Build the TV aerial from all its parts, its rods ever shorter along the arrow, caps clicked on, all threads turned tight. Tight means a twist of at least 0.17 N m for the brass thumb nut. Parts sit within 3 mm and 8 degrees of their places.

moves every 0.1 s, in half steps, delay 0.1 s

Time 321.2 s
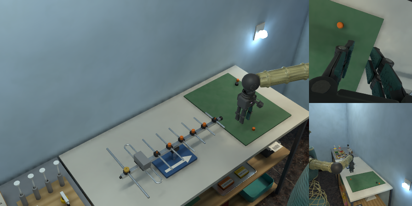C542 R619836585499600500421500439035e742764592

R569542512
R550532508
R528518504
R510506501
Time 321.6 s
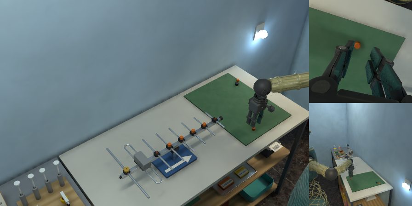C542 R633844588499600500421500439035e753769588

hold
hold
R499514498500500500495
R501530498
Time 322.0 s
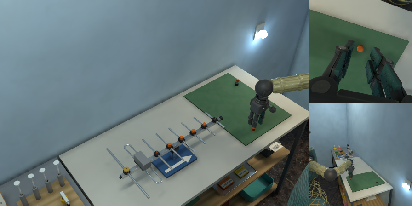C542 R634845588499600500421500439035e753769588

R500536500
R498534499
R499530498
R501526498
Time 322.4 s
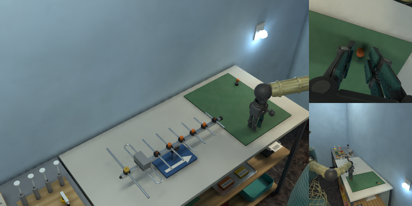C542 R633853587500600500421500439030e752770589

R500514500
hold
hold
R501498498501500498470
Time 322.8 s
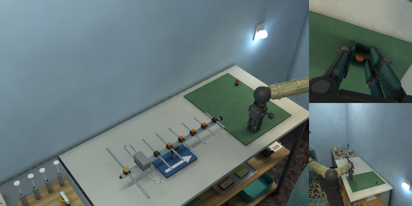C542 R634856588499600500421500439030e751770589

hold
hold
hold
hold
